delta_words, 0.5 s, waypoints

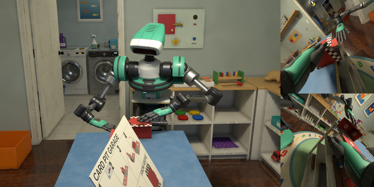R -210 681 1532, 25 97 -6, 94 -26 -22, 30, tips 55 104 74, 27 144 96, 5 153 102, -18 145 97, -40 123 85. L 78 575 1431, -30 95 -8, 92 31 23, 30, tips 55 -104 75, 27 -144 97, 4 -154 101, -18 -145 98, -40 -121 87. Camera 1366, 0 26 97, 100 0 0

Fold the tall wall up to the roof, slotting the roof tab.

R left 4 up 35 near 35 ccw 1t500501500m500499501r500500500l500500500 L right 1 down 5 away 1 tipaway 1 tipright 1 close 4t500500500i501502501m501507507r500504504l499498497
